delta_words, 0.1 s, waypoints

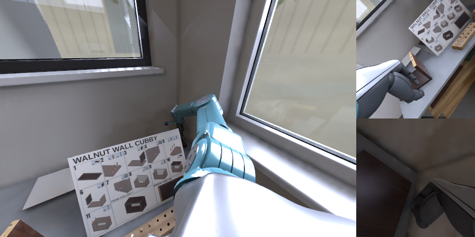R 35 529 706, 30 92 -25, 1 26 97, 0, tips 21 44 80, 18 47 124, 6 44 74. L -389 364 -115, 1 100 0, 30 -1 -95, 7, tips 15 -31 124, 16 -63 126, 7 -44 75. Base. Head -75 29. Camera 1360, 0 49 87, 100 0 0

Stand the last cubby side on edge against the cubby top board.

R right 6 down 27 away 3 tipaway 0t500500500i500501500m500500500 L right 1 tipaway 0 close 1t499500501i499499500m500500500 B500499500 E501501
